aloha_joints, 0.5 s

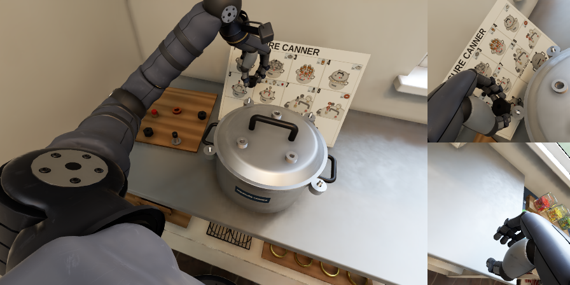R joints 14 42 0 123 47 -90 9, 482 -300 97, 0 0 -100, 96 27 0, 34, tips 16 22 124, 21 71 125, 4 72 125, -13 72 121, -28 74 109. L joints 53 49 -23 108 58 -97 21, 557 301 235, -1 0 -100, -98 18 0, 26, tips 16 -26 124, 24 -66 125, 6 -67 125, -10 -42 56, -22 -41 51. Torso joints 710. Base. Head 41 50. Camera 108 51 557, 49 43 -76, 66 -75 0
[0.930, 0.850, -0.397, 1.877, 1.007, -1.701, 0.369, 0.27, 0.016, -0.026, 0.124, 0.024, -0.066, 0.125, 0.006, -0.067, 0.125, -0.010, -0.042, 0.056, -0.022, -0.041, 0.051, 0.252, 0.730, -0.008, 2.147, 0.815, -1.576, 0.164, 0.36, 0.016, 0.022, 0.124, 0.021, 0.071, 0.125, 0.004, 0.072, 0.125, -0.013, 0.072, 0.121, -0.028, 0.074, 0.109, 0.710, 0.000, 0.000, 0.000, 0.719, 0.869]

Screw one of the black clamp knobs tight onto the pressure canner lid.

[0.884, 0.858, -0.392, 1.889, 0.997, -1.664, 0.368, 0.12, 0.017, -0.042, 0.120, 0.023, -0.058, 0.123, 0.006, -0.059, 0.123, -0.010, -0.042, 0.056, -0.021, -0.041, 0.051, 0.252, 0.730, -0.008, 2.147, 0.815, -1.577, 0.164, 0.36, 0.015, 0.022, 0.124, 0.022, 0.072, 0.125, 0.004, 0.072, 0.125, -0.013, 0.072, 0.121, -0.028, 0.074, 0.109, 0.710, 0.000, 0.000, 0.000, 0.719, 0.869]
